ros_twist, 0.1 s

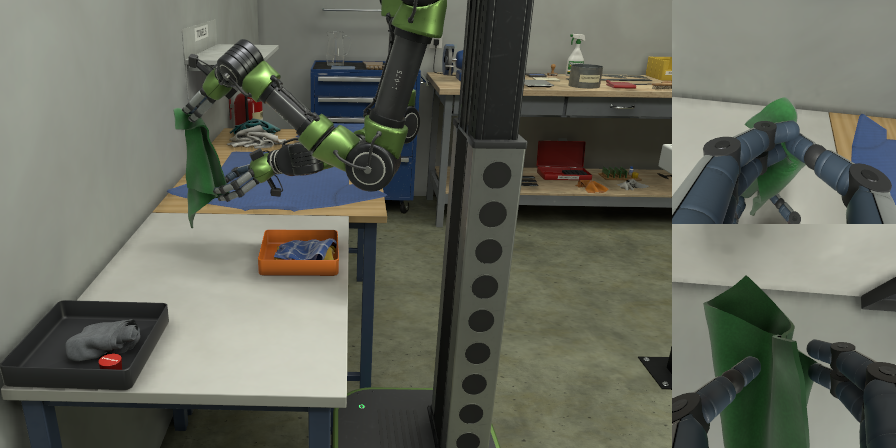R 521 -18 202, 89 12 -44, -18 98 -9, 39, tips 0 -29 146, 12 28 146, -12 28 147. L 582 -9 392, 69 -28 -67, -14 -96 26, 0, tips 0 10 142, 12 4 143, -12 -3 147. Base. Camera 240 1437 686, 0 -93 -37, -100 0 1

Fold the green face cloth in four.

right_twist: {linear: {x: 0.000, y: 0.000, z: 0.000}, angular: {x: 0.00, y: 0.00, z: 0.00}}
right_gripper: {position: 0.031}
right_thumb: {thumb_x: 0.000, thumb_y: 0.018, thumb_z: 0.000}
right_index: {index_x: 0.000, index_y: -0.019, index_z: 0.000}
right_middle: {middle_x: 0.000, middle_y: -0.018, middle_z: 0.000}
left_twist: {linear: {x: 0.000, y: 0.000, z: 0.000}, angular: {x: 0.00, y: 0.00, z: 0.00}}
left_gripper: {position: 0.000}
left_thumb: {thumb_x: 0.000, thumb_y: 0.000, thumb_z: 0.000}
left_index: {index_x: 0.000, index_y: 0.000, index_z: 0.000}
left_middle: {middle_x: 0.000, middle_y: 0.000, middle_z: 0.000}
cmd_vel: {linear: {x: 0.000, y: 0.000}, angular: {z: 0.00}}
